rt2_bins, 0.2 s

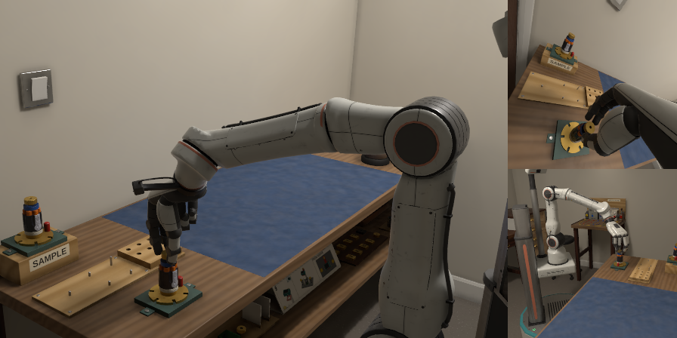R 450 -361 119, -1 -2 -100, 37 -93 2, 29, tips 21 41 177, 34 91 178, 9 91 178, -14 57 93, -30 56 84. Base. Camera 380 789 703, -9 -94 -33, -100 8 3

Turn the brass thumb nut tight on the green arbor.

0 128 129 128 128 129 165 202 128 128 128 128 128 128 128 128 128 128 128 129 128 128 128 128 128 128
